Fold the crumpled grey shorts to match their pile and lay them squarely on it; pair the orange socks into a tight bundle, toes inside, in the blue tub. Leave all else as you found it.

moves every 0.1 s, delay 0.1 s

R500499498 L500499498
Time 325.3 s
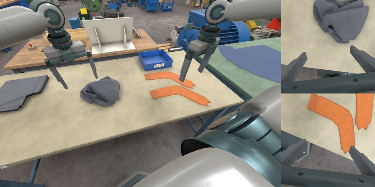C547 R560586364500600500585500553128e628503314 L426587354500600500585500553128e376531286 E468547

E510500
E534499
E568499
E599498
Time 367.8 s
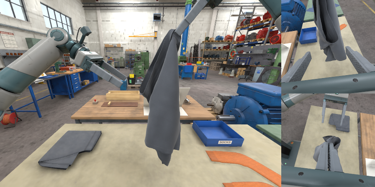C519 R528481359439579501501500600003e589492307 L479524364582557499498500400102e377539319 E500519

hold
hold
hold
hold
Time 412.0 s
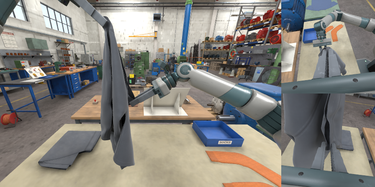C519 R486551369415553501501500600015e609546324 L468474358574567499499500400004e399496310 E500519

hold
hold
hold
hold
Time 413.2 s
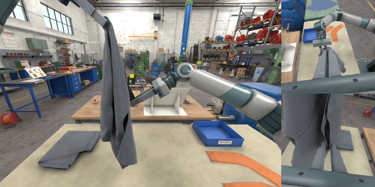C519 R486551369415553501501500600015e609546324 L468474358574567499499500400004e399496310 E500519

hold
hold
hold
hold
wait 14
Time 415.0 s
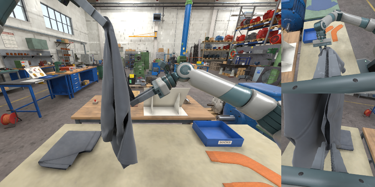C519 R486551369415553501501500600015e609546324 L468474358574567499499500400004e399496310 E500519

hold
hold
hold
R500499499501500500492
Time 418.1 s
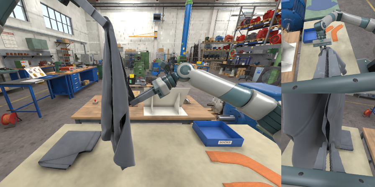C519 R486551369415553501501500600009e609546324 L468474358574567499499500400004e399496310 E500519

hold
hold
hold
hold
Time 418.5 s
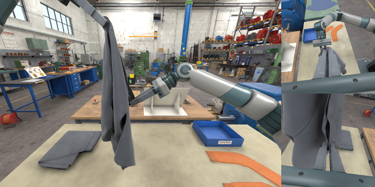C519 R486551369415553501501500600009e609546324 L468474358574567499499500400004e399496310 E500519

hold
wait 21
R511491501500500496500 L498507503500500502500
R522484503500500493500 L496516508500500505500
R530477505500500490500e500473494 L495524512500500507500
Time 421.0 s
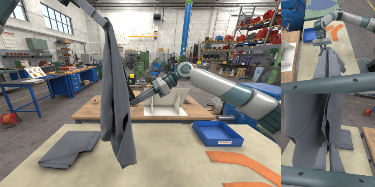C519 R490548370418557501501500600009e609544324 L467477360572569499499500400004e400497310 E500519

R534475506500500489500e498470494 L494526513500500508500
R535474506500500489500e496469494 L494527513500500508500
R535474506500500488500 L493527513501500508500
R535474505500500488500 L493527513501500508500
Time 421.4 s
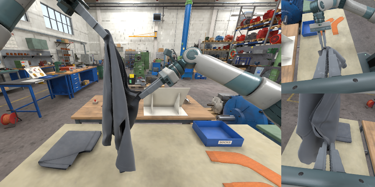C519 R501540373425566501501500600009e609534321 L465486364566575499499500400004e401498312 E500519

R535474505500500488500 L493527514500500508500
R535474505500500488500 L493527514500500508500
R535474505500500488500 L493527514500500508500e505506507
R535473506500500488500 L493527513500500508500e504506506
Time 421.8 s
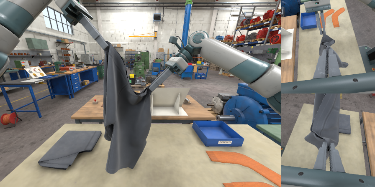C519 R511533374433574500501500600009e606525319 L464494369560580499498500400004e402501314 E500519

R535473505500500488500 L493527513500500508500e505506507
R535473505500500488500 L492527513500500508500e507508508
R535474505501500488500 L493527514501500508500e507507508
R536474506501501488500 L493526514501500508500
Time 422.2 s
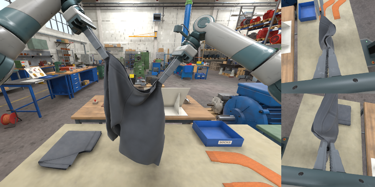C519 R522525377443582500501500600009e601516318 L461503374553585499498500400004e402503316 E500519

R536473505500501488500 L493526514501500508500
R536473505500500488500 L493526513500500508500e508505506
R534475505500500489500 L493525513500500508500e508502503
R524481503 L494518509e506500502
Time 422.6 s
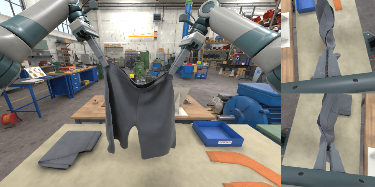C519 R534517379454589500501500600009e594507316 L459512379545589499498500400004e403504318 E500519

R513489501501500495500
hold
hold
hold
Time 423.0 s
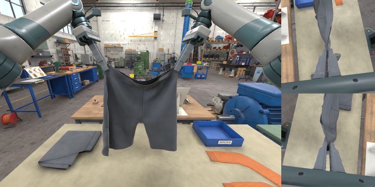C519 R537515380458591501501500600009e591504316 L458514380543591499498500400004e404504318 E500519

hold
hold
L500499498
hold
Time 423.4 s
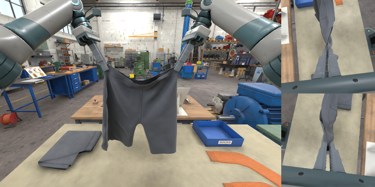C519 R537515380458591501501500600009e591504316 L458514380542591499498500400004e404504317 E500519

hold
hold
hold
hold
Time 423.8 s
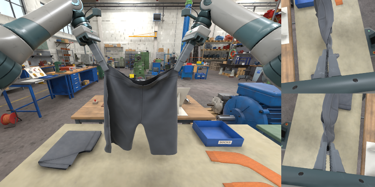C519 R537515380458591501501500600009e591504316 L458514380542591499498500400004e404504318 E500519

hold
hold
hold
hold
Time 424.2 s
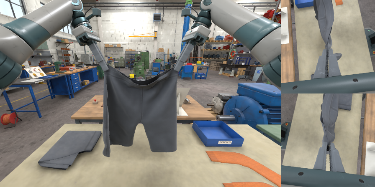C519 R537515380458591501501500600009e591504316 L458514380542591499498500400004e404504318 E500519

hold
hold
hold
hold
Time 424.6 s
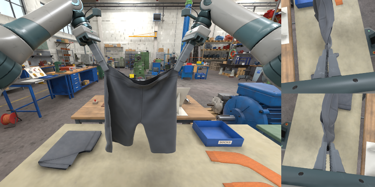C519 R537515380458591501501500600009e591504316 L458514380542591499498500400004e404504318 E500519

hold
hold
hold
hold
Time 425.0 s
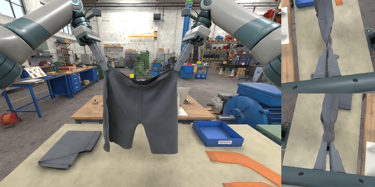C519 R537515380458591501501500600009e591504316 L458514380542591499498500400004e404504318 E500519

hold
hold
hold
hold
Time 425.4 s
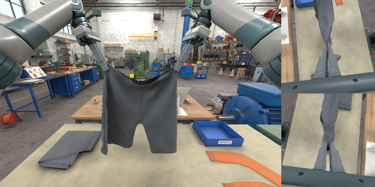C519 R537515380458591501501500600009e591504316 L458514380542591499498500400004e404504318 E500519

hold
hold
L500500498
R500500498e500498501 Le500500503
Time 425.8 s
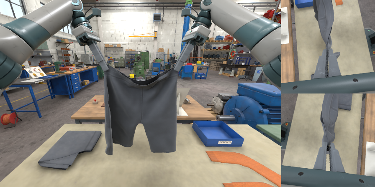C519 R537515380458591501501500600009e591504316 L458515380542591499498500400004e404504318 E500519

Re503497502 Le497498503
Re507496502 Le494497503
Re509495503 Le491496504
Re511495503 Le490495504
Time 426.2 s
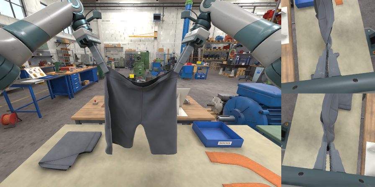C519 R537518379458591501501499600009e594506315 L458518380542591499498500400004e401506318 E500519

Re512494504 Le488494504
Re513493504 Le487493504
Re513491504 Le486492504
Re513490503 Le486491504
